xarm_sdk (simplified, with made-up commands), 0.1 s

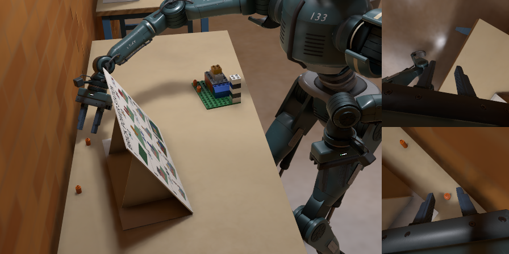R 688 -349 60, 56 32 -76, 49 -87 0, 44. L 371 379 167, 0 0 -100, 95 -31 0, 39. Base. Camera 1125 949 977, -44 -69 -58, -82 56 -4
right.set_servo_cartesian([688.1, -348.8, 59.8, 180.0, -40.2, 29.6])
right.set_gripper_position(343)
left.set_servo_cartesian([371.5, 379.3, 167.4, -179.8, 0.1, 72.0])
left.set_gripper_position(305)
base.move(0.0, 0.0, 0.0)

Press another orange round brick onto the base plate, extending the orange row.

right.set_servo_cartesian([689.3, -348.5, 55.4, 179.9, -40.2, 29.6])
base.move(0.0, -0.2, 0.0)
